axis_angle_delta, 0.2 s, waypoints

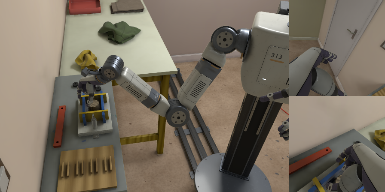R 339 -715 101, 36 -16 -92, -44 -90 -1, 37, tips 15 11 125, 15 82 126, 6 44 74, -10 41 66, -21 39 60. L 434 -48 358, 36 -75 -56, -91 -42 -3, 96, tips 15 12 123, 21 -106 124, 4 -106 125, -13 -107 122, -28 -104 102. Base. Camera 999 -171 811, -71 -29 -64, -38 92 1

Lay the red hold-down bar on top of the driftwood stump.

right position: 1.8 -1.6 -0.1; rotation: -0.04 -0.15 0.99 10.3; gripper: 3.7; thumb: 0.0 0.0 0.0; index: 0.0 0.0 0.0; middle: 0.0 0.0 0.0; ring: 0.0 0.0 0.0; little: 0.0 0.0 -0.1
left position: 0.0 0.0 0.0
base: 0.0 0.0 0.0
